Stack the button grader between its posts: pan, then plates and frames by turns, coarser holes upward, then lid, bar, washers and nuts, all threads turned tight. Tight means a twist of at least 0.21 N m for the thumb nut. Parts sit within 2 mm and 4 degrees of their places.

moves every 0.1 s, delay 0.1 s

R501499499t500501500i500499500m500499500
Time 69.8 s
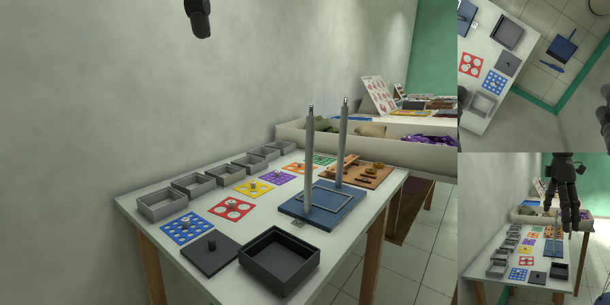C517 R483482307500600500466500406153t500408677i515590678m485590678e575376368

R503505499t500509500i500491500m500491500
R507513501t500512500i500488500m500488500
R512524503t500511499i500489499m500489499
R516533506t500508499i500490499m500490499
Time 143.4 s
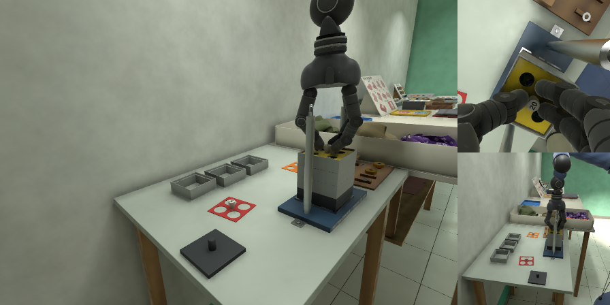C517 R551535371503600499593497463010t500482677i515511677m485516679e621411443

R499479499t500489500i500514501m500512500
R491477502t500482500i500522501m500518499
R480482506t500476500i500527501m500524499
R466490511t500474500i500528500m500526499e486496491
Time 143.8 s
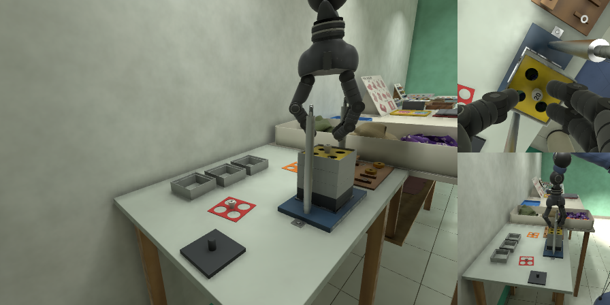C517 R548528372503600499593497463040t500467677i515528678m485530679e622407442

R455498514t500473500i500528500m500527500e478499488
R451504515502503500500t500479500i500524500m500523500e472504487
R451508516503507500500e468507485
R453512516503509500500e467509484
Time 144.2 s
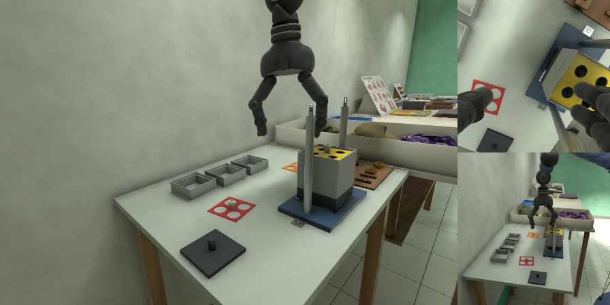C517 R528528378504600500592496460101t500437677i515560679m485561679e612406436

R454515515503509501500e466511482
R454518515504509501500
R454519515504509501500
R455521514503509500500
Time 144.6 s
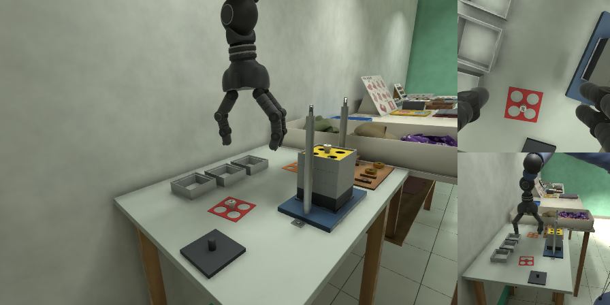C517 R507536385505600503585497448108t500434677i515565679m485564678e597410427

R456522515503509500500
R455523515504509500500e463523473
R456523514504509500500e462524469
R458522513503508500500e464527469
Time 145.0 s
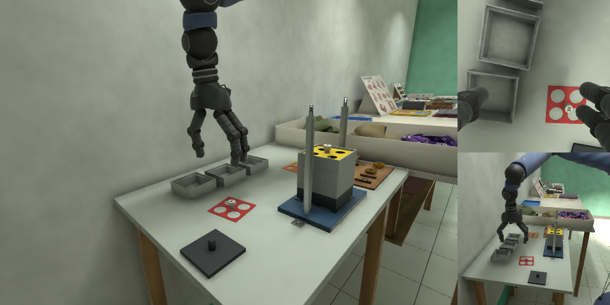C517 R486546391508600506577498436108t500434677i515565679m485564678e581419416

R463521512503507501500e467527470
R472516509e475522476
R482510505e483519484
R492504502501500501500e491512491
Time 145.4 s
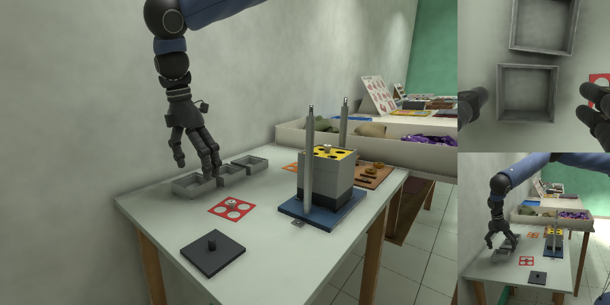C517 R471554396509599507572499430108t500434677i515565679m485564678e568428403

hold
hold
hold
hold
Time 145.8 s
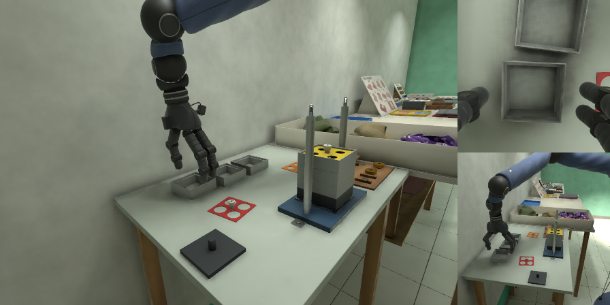C517 R470555396508599508572500430108t500434677i515565679m485565678e567430401

hold
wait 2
R502498499
hold
hold
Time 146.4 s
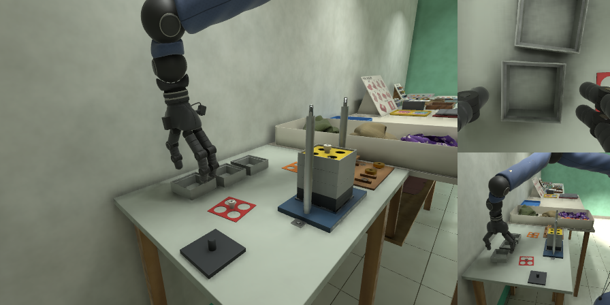C517 R470555396508599508572500430108t500434677i515565679m485565678e567430401

hold
R500504498t500506500i500496500m500496500
R501510497500499500500
R501515498500498500500m500496500
R501516498i500496500m500496500
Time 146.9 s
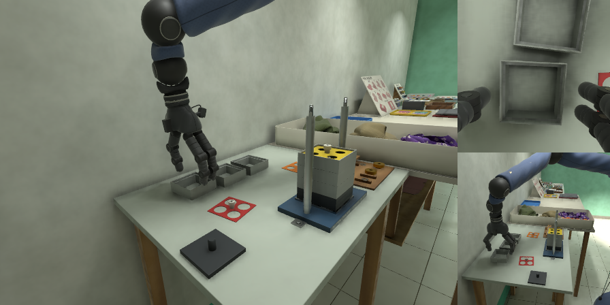C517 R470557396508599508572500431102t500438677i515562679m485562678e566432401

R501514498i500496500m500496500
R500510498t500501500m500496500
R501505499t500502500i500496500m500495500
R501501499t500503500i500496500m500495500
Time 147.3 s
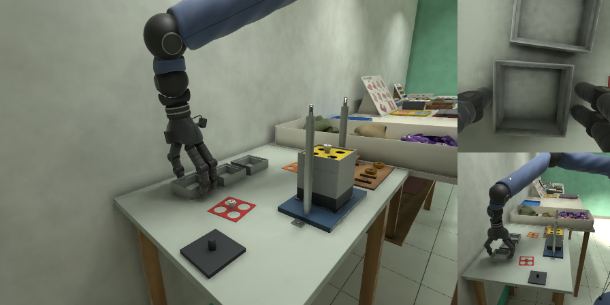C517 R470564396508599508573500432096t500440677i515558679m485558678e565436401

R501499499t500503500i500496500m500495500
Rt500503500i500496500m500495500
Rt500503500i500496500m500495500
Rt500498500i500495500m500501500
Rm500501500
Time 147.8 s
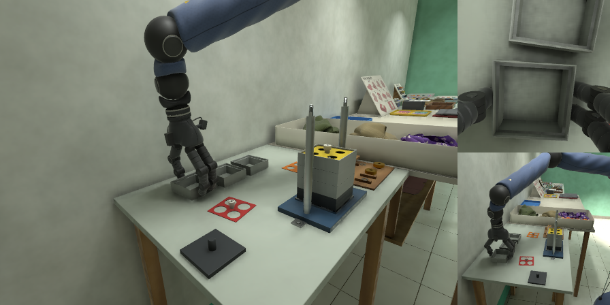C517 R470565396508599508573500432088t500442677i515553678m485552678e565436401

Rt500503500i500499500m500498500
Rt500509500i500498500m500494500
Rt500512499i500496499m500492499
R501497499t500510499i500494499
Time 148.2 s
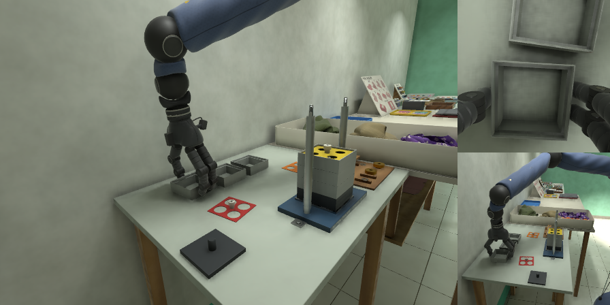C517 R470565396508599508573500432087t500442677i515552679m485552678e565436401

R501489498i500492499m500492499
R502480496
R506475485t500509500
R511473475i500493500
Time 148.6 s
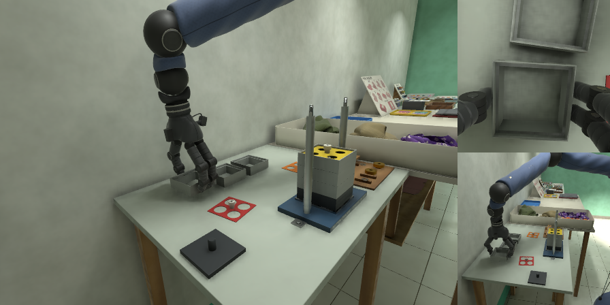C517 R471561395508599508573500431086t500444676i515552678m485551678e566434401

R518473470500501500500
R526474471e511482509
R535474479500501499500e518479515
R541473488500502499500e525481522
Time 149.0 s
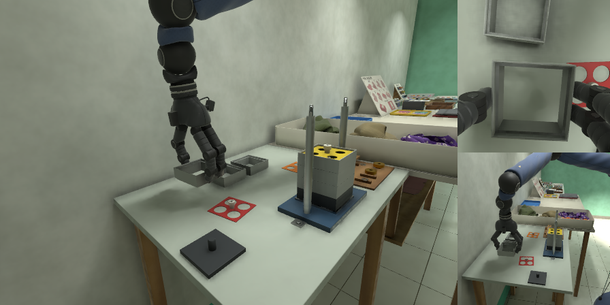C517 R479550384507599508572501431086t500444677i515552678m485551678e571424406

R545474495e529484526
R547475499499502499500e531485526
R546476501e532477521
R546477502e532471516
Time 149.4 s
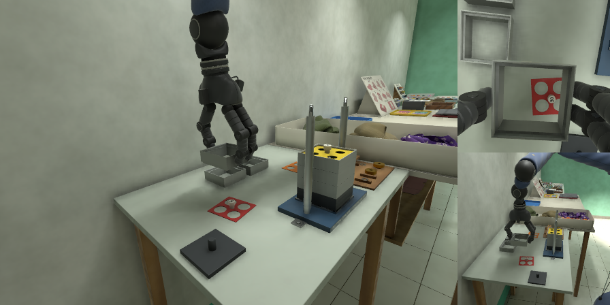C517 R498539382507599509570501429086t500444677i515552678m485551678e585415418

R548477501500502499500e533476517
R549479499e534486520
R549481496499502498500e533491520
R548483491e530493517
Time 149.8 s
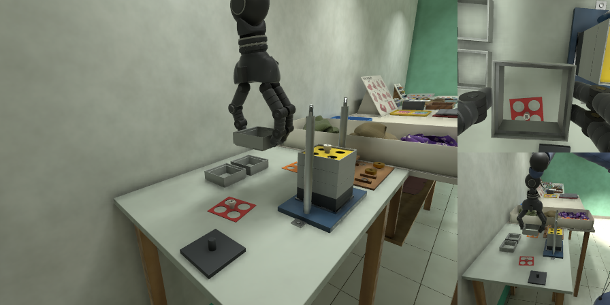C517 R518530383506599509569502428086t500444677i515552678m485551678e601404427

R546487483e525495514
R545492476500501499500e519497510
R540497473e511499506
R535501473e506502504
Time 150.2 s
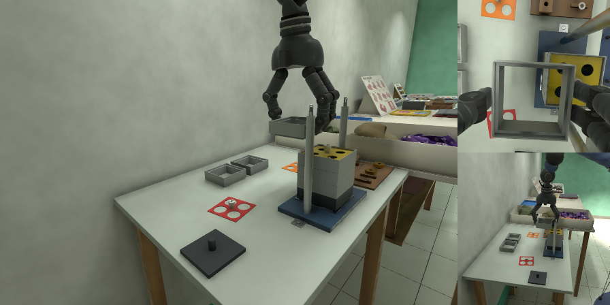C517 R539524378507599508568501426086t500444677i515552678m485551678e612400434

R525505478e501504502
R515507486
R506504493
R502500497
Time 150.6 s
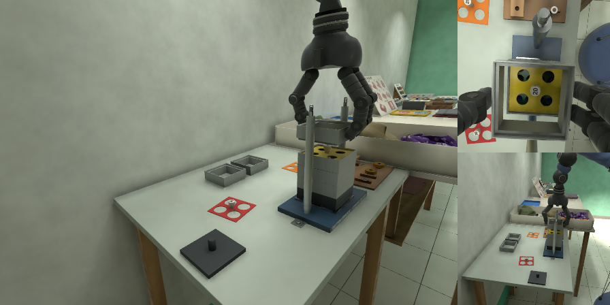C517 R550527369507599508568501426086t500444677i515552678m485551678e614401435

hold
hold
R501508499
R500518499
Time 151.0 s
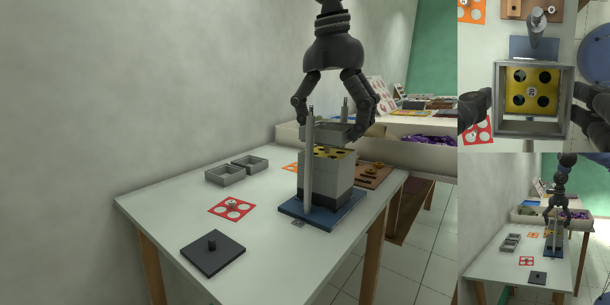C517 R551527369508599508568500426086t500444677i515552678m485551678e614401435

R500517499
R500510499
R501504498
hold
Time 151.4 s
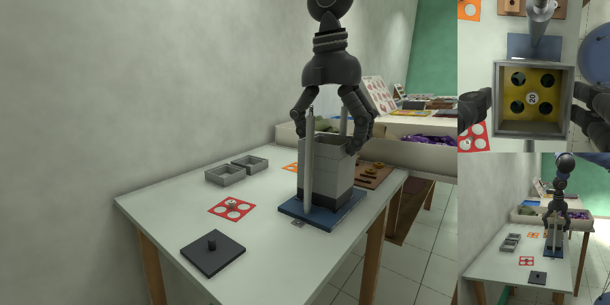C517 R551534369508599508567500426086t500444677i515551678m485551678e611405435

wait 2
Rt500507500i500495500m500494500
R501500499t500502500i500498500m500498500
Rt500499500i500501500m500501500
R500499499t500498500i500502500m500502500
R500491499t500497500i500504500m500503500
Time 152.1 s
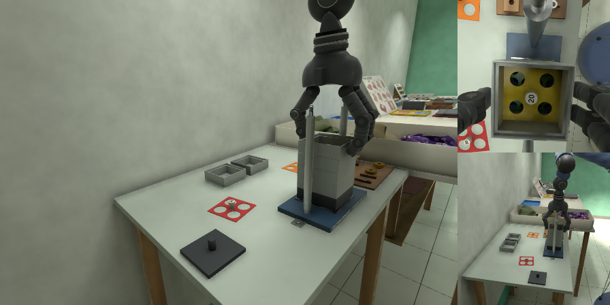C517 R551534369508599508568500426088t500442677i515552678m485552678e611406435

R501482499t500496500i500504500m500504500e506490499
R501479498t500492500i500510500m500510500
R501482498t500495500
R500489499
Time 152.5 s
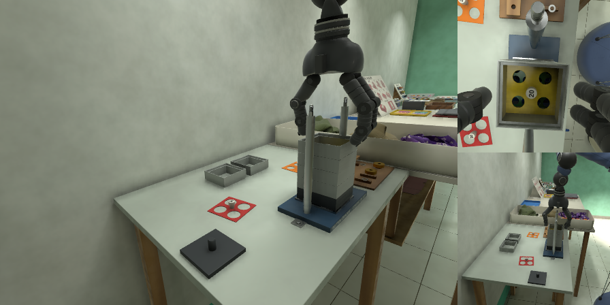C517 R551528369508599508568500426101t500436677i515560678m485559678e613402435

hold
hold
hold
R496492505t500508500i500496500m500495500
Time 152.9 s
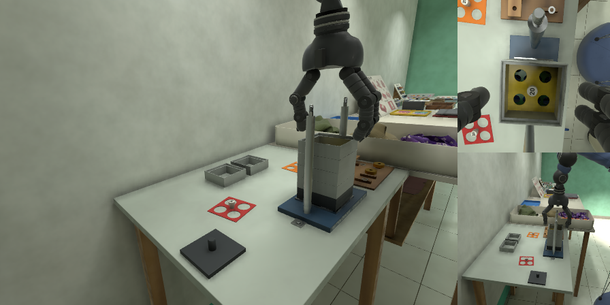C517 R551526369508599508567500426106t500435677i515563678m485563678e614401435

R490487514t500516500i500488500m500488500e507485496
R483488527t500514500m500487500e509480494
R479491538500498501500t500507500i500488500m500488500e511491501
R487496548499495501500i500488500m500488500e520504513
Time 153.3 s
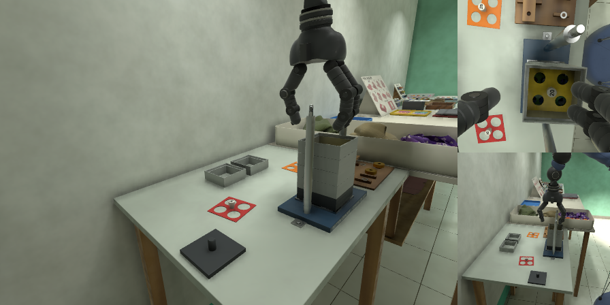C517 R545522378508599507568500426081t500449677i515553678m485552678e616395433

R498501552498492502500t500501500i500488500m500488500e529510520
R508507553498490502500t500510500i500488500m500488500e535521526
R514512550498490502500t500512500i500488500m500488500
R516522544498490502500t500512500i500488500m500488500
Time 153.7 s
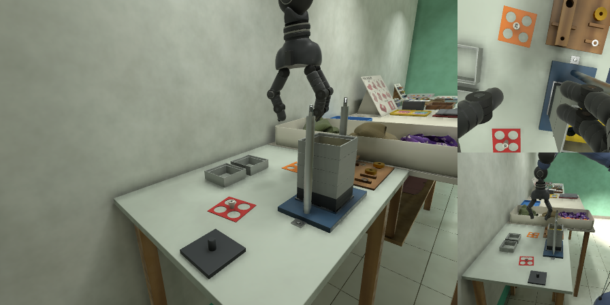C517 R543525401506600504577498436062t500454677i515539678m485538678e628399441

R515529539499491502500t500512500i500488500m500489500
R514536535498491501500t500512500i500495500m500495500
R515539531498490501500t500501500i500499500m500499500
R514539527498491501500t500503499i500496499m500496499e520539518
